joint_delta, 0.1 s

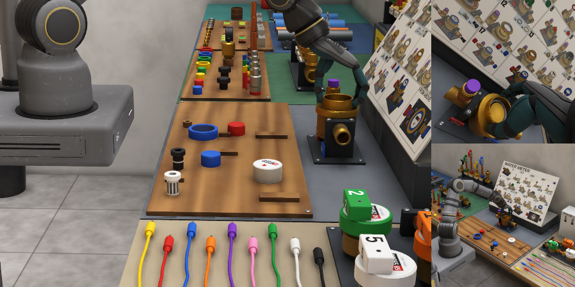R joints -36 33 -44 101 37 22 -14, 572 -2 919, -4 2 -100, 97 -22 -4, 48, tips 10 10 104, 21 70 105, 6 71 105. Torso joints 532. Base. Camera 389 -1261 1264, -3 95 -32, 100 3 0

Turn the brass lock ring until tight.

R734440734495572516153485t506515499i498491499m498488499 B500500500
